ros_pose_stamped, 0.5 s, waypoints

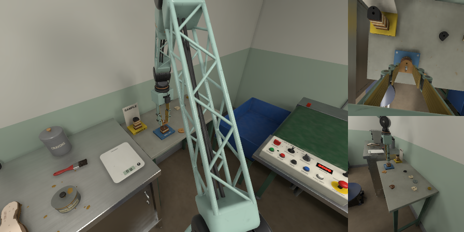R 706 -345 120, 0 0 -100, -1 -100 0, 50. Camera 44 152 779, 59 -53 -60, -67 -74 0
pose: {position: {x: 0.7063, y: -0.3451, z: 0.1200}, orientation: {x: -1.000, y: 0.006, z: 0.002, w: 0.002}}
gripper: {position: 0.0497}

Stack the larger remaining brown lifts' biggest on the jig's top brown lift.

pose: {position: {x: 0.7067, y: -0.3454, z: 0.0742}, orientation: {x: -1.000, y: 0.006, z: 0.000, w: 0.001}}
gripper: {position: 0.0419}
